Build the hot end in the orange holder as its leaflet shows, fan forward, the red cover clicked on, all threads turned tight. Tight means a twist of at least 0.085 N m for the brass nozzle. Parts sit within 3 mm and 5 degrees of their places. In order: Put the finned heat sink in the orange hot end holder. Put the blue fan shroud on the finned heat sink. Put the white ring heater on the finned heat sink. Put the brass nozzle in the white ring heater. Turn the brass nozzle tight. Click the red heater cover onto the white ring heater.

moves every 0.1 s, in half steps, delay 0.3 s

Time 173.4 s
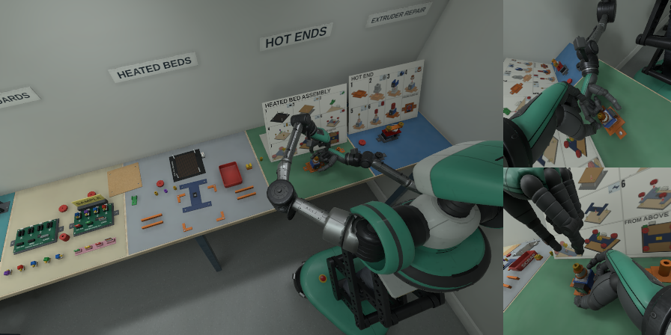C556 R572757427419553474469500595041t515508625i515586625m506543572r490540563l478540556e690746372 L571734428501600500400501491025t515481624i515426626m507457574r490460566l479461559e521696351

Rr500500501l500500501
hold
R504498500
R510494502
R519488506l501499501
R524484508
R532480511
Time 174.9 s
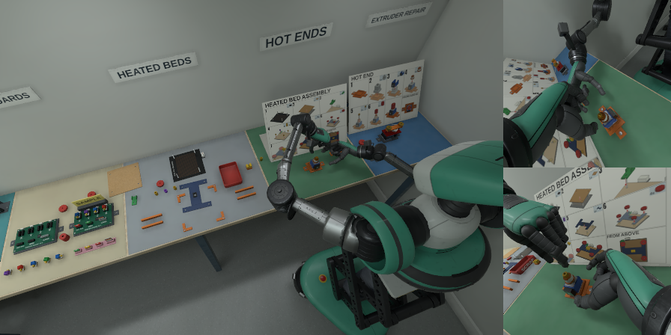C556 R584747431419553474469500595035t515512625i515580625m506544574r490540566l479539560e700743374 L571734428501600500400501491025t515481624i515426626m507457574r490460566l479461559e521696351

R500446500t500499500i500499500
R500462500t501510498i501490498m500500499r500500499l500500499
R500482500t500502500i500499500m500500501r499500500l500501500
Rt501511498i501489498m500500499r500500499l500500499
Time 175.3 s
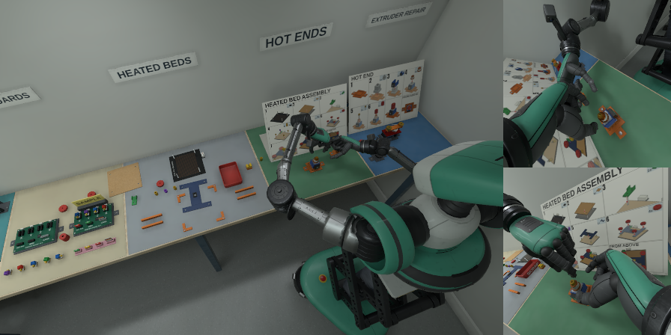C556 R584738431419553474469500595028t515517625i515575625m506544574r490540566l479539560e699742377 L571734428501600500400501491025t515481624i515426626m507457574r490460566l479461559e521696351

Rt499497501i499504501m500500501r500500501l500500501
hold
B500501500
Rt500498500 B499504498
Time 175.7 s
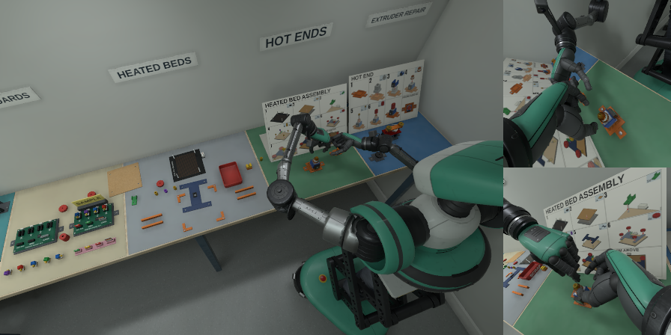C556 R584734431419553474469500595017t516524624i516568624m506544574r490540565l479539559e698741379 L571734428501600500400501491025t515481624i515426626m507457574r490460566l479461559e521696351

Ri500501500 B497508496
B495512494
B493516493
B492520490
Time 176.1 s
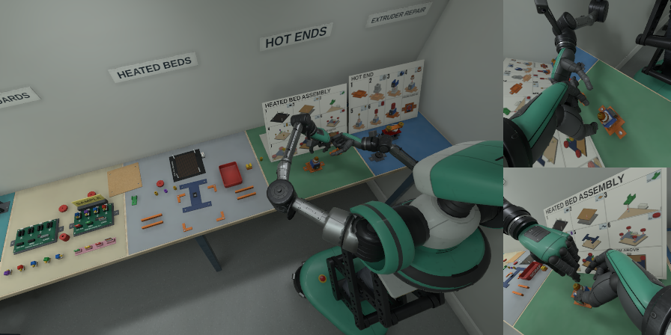C556 R584734430419553474469500595024t515519625i515574625m506544575r490540567l479539560e698741377 L570734428500600500400500491025t515481624i515426626m507457574r490460566l479461559e520696350

B491524488
B490528487
B488531486
B487535484
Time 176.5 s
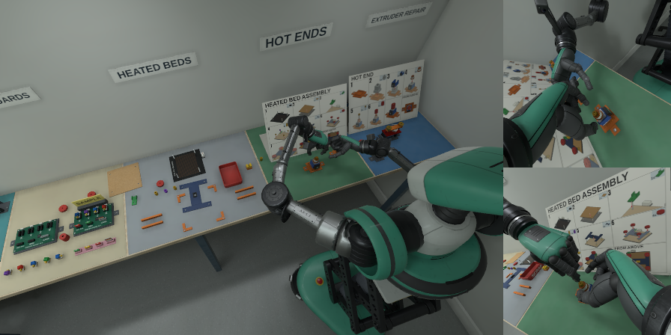C556 R581734426419553476472500596025t515519624i515574625m506544575r490540567l479539560e693741370 L567734424500600500400500494025t515481624i515426626m507457574r490460566l479461559e515696348

B486538482
B485541480
B483543479
B483546478
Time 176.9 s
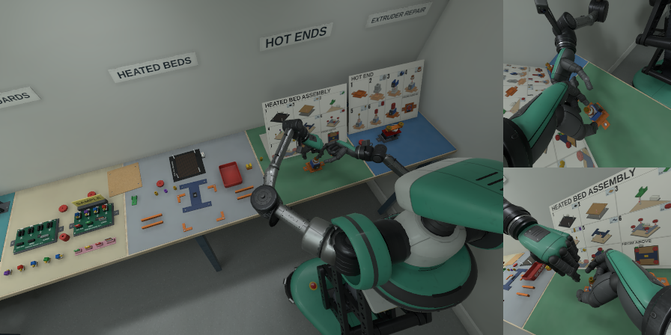C556 R575734420418553479475500597025t515519624i515574625m506544575r490540567l479539560e686741362 L561734419500600500400500498025t515481624i515426626m507457574r490460566l479461559e508696345

B482549477
B482551476
B481552475
B480554474
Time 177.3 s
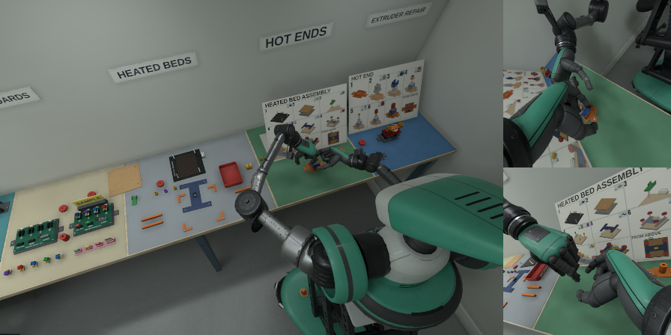C556 R566734411417553484481500598025t515519624i515574625m506544575r490540567l479539560e674741347 L552734411500600500400500504025t515481624i515426626m507457574r490460566l479461559e495696341

B479555474
B479556473
B480556473
B480557473
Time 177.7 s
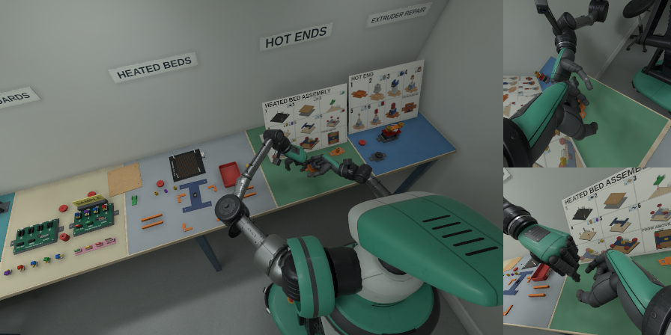C556 R555734402416553490489500599025t515519624i515574625m506544575r490540567l479539560e658741330 L541734402501600500401501511025t515481624i515426626m507457574r490460566l479461559e479696337

B479557474
B479556473
B480555473
B480555474
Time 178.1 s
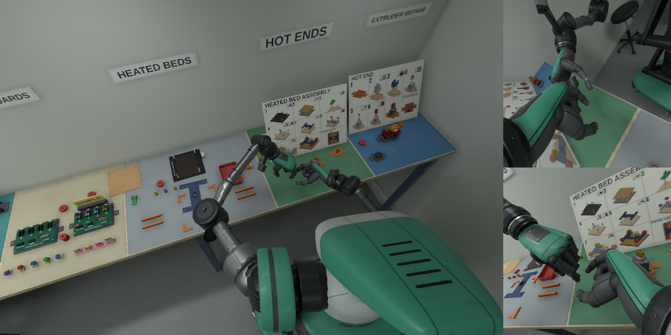C556 R540734392415553498497500600025t515519624i515574625m506544575r490540567l479539560e635741309 L526734393501600500402501520025t515481624i515426626m507457574r490460566l479461559e457696333

B480554475
B481552476
B482550476
B483548477
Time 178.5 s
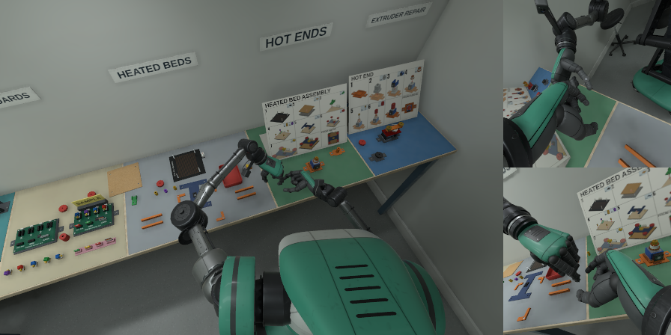C556 R527734384415553504505500600025t515519624i515574625m506544575r490540567l479539560e615741294 L513734386501600500404501527025t515481624i515426626m507457574r490460566l479461559e440696331

B483545478
B484542480
B485540481
B486537483
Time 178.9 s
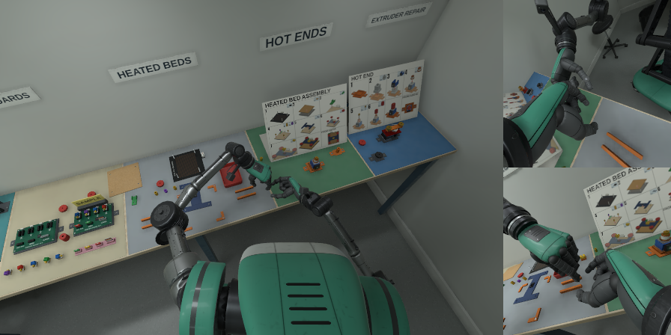C556 R515734378416553510511500599025t515519624i515574625m506544575r490540567l479539560e597741283 L501734381501600500406501533025t515481624i515426626m507457574r490460566l479461559e424696331

B487534484
B489530486
L502500499 B490526487
B491522489
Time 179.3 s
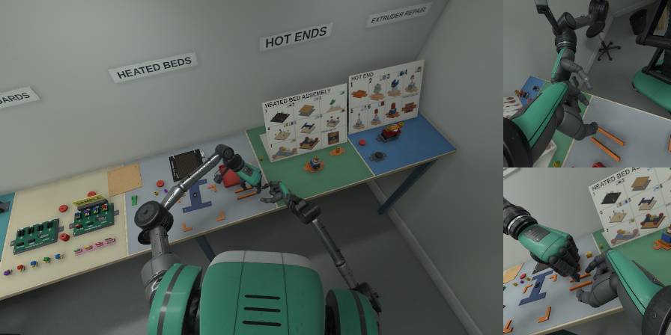C556 R505734373416553514516500599025t515519624i515574625m506544575r490540567l479539560e582741274 L492734377501600500407501538025t515481624i515426626m507457574r490460566l479461559e412696331

B493519491
B495515493
B496511495
B497506497
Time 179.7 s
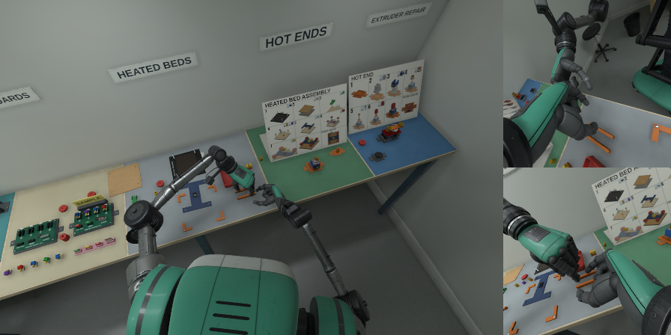C556 R499734371417553517519500598025t515519624i515574625m506544575r490540567l479539560e573741270 L486734375501600500409501541025t515481624i515426626m507457574r490460566l479461559e405696332

hold
hold
hold
hold
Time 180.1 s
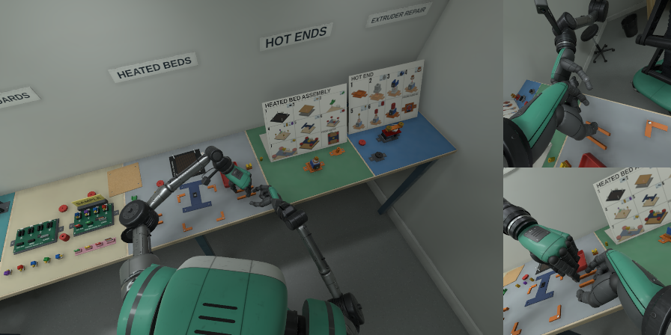C556 R497734370417553517520500598025t515519624i515574625m506544575r490540567l479539560e570741268 L484734375501600500409501542025t515481624i515426626m507457574r490460566l479461559e402696332

hold
hold
hold
hold
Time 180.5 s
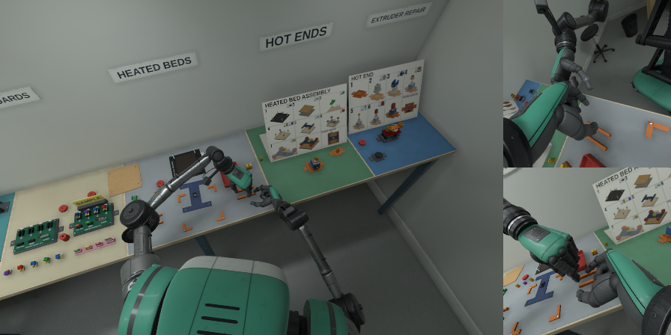C556 R497734370417553517520500598025t515519624i515574625m506544575r490540567l479539560e570741268 L484734375501600500409501542025t515481624i515426626m507457574r490460566l479461559e403696332

L490500498500496500500t500503500i500497500
L475500495500490500500t500509500i500491500
L451502491500482500500t500514500i500486500
L433502487500474500500t500517500i500483500
L413504484500466500500t500518500i500483500
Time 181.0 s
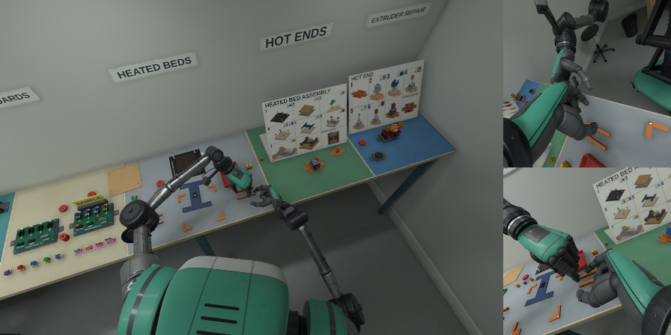C556 R497734370417553517520500598025t515519624i515574625m506544575r490540567l479539560e570741268 L483734375501600500408500540027t515482624i515424626m507457574r490460566l479461559e400696331

L402504480500462500500t500517499i500484498
L396504481500462500500i500491498
L396504481500460500500
L396506481500460500500
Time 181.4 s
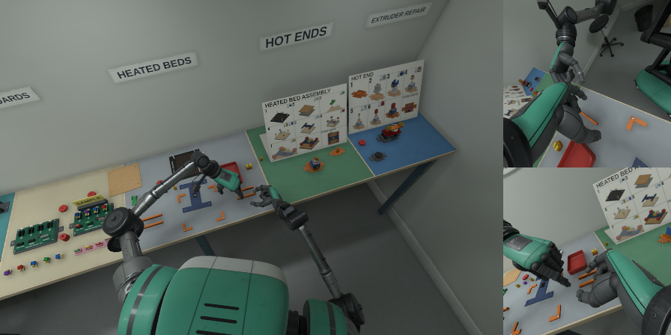C556 R497734370417553517520500598025t515519624i515574625m506544575r490540567l479539560e570741268 L471735372501600500403500525054t515499625i515405626m507457574r490460566l479461559e388696324

L396506481498460501500
L396504481498460501500
L398504480500460500500
L398506480500462500500
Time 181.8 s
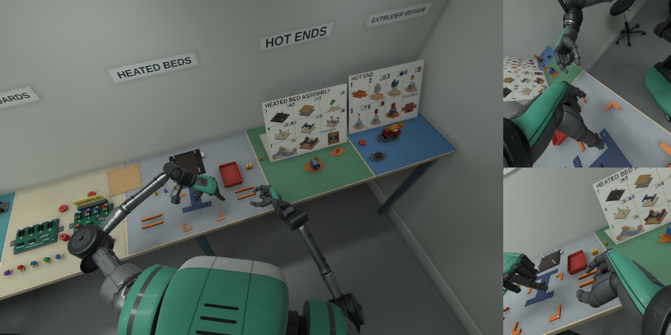C556 R497734370417553517520500598025t515519624i515574625m506544575r490540567l479539560e570741268 L447736368501600501400501493067t515511623i515401626m507457574r490460566l479461559e367688303

L396506481500462500500
L396504481498460501500e482448420
L398504480498460501500
L398504480500460500500
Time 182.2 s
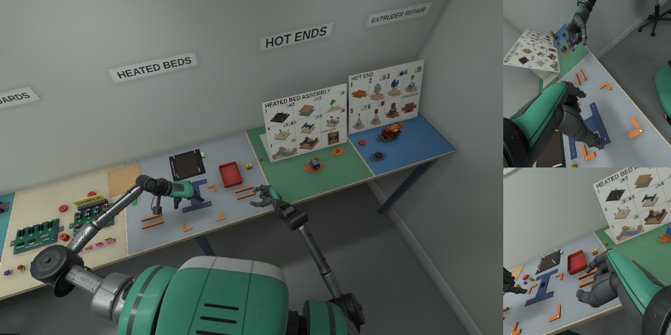C556 R497734370417553517520500598025t515519624i515574625m506544575r490540567l479539560e570741268 L426737364501600500406501465067t515511623i515401626m507457574r490460566l479461559e359676285

L396506481500460500500
L396506481500460500500
L398506480499462503500
L398504480499462503500
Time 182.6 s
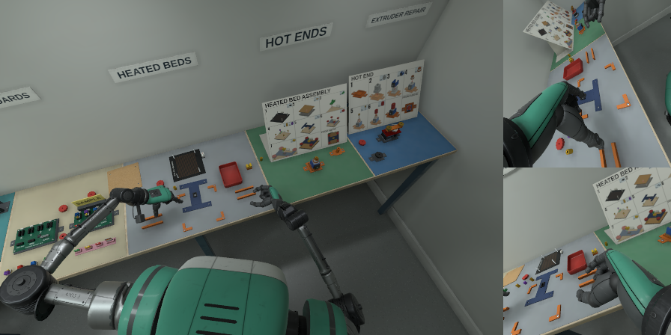C556 R497734370417553517520500598025t515519624i515574625m506544575r490540567l479539560e570741268 L405738360501600500420501440067t515511623i515401626m507457574r490460566l479461559e358667269

L396504481500460500500
L396504481500460500500
L396504481501460502500
L398504480501460502500
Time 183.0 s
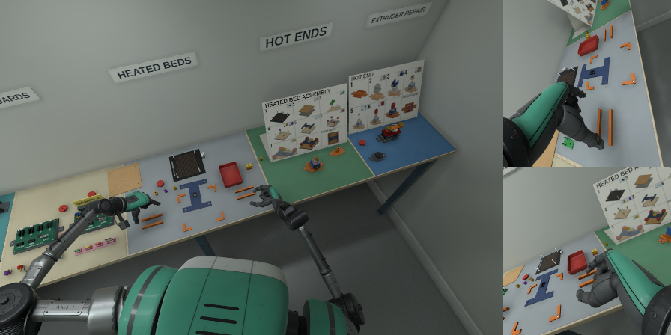C556 R497734370417553517520500598025t515519624i515574625m506544575r490540567l479539560e570741268 L386739357500600500437500422067t515511623i515401626m507457574r490460566l479461559e359662262

L398504480500460500500
L398506480500460500500
L399506482500460500500
L396504481499460503500
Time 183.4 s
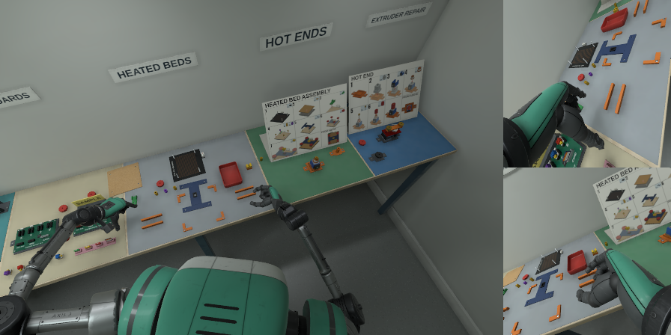C556 R497734370417553517520500598025t515519624i515574625m506544575r490540567l479539560e570741268 L365740353500600500462501408067t515511623i515401626m507457574r490460566l479461559e361659255

L396504481499460503500
L398504480501460502500
L398506480500460500500
L398504480500460500500
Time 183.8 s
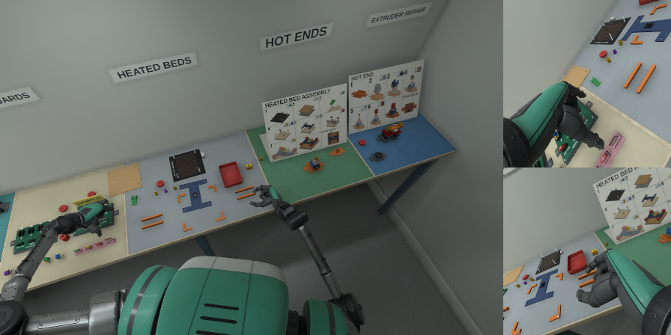C556 R497734370417553517520500598025t515519624i515574625m506544575r490540567l479539560e570741268 L341742348500600500493500400067t515511623i515401626m507457574r490460566l479461559e362658253

L397504483501460502500
L399504482501460502500
L401506481499462503500
L409504484499464503500
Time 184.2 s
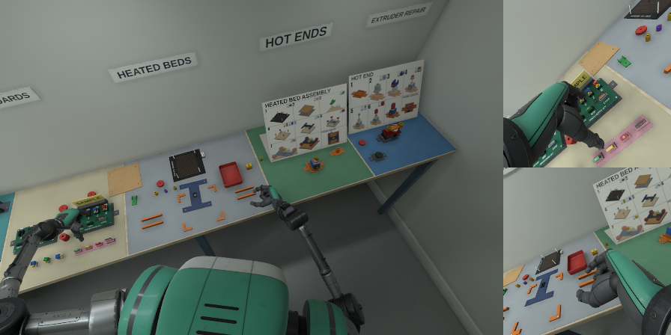C556 R497734370417553517520500598025t515519624i515574625m506544575r490540567l479539560e570741268 L320743344501600500522500402067t515511623i515401626m507457574r490460566l479461559e361659255

L421504486501468502500
L443502489500478500500
L463502494500486500500e497504521
L483500497
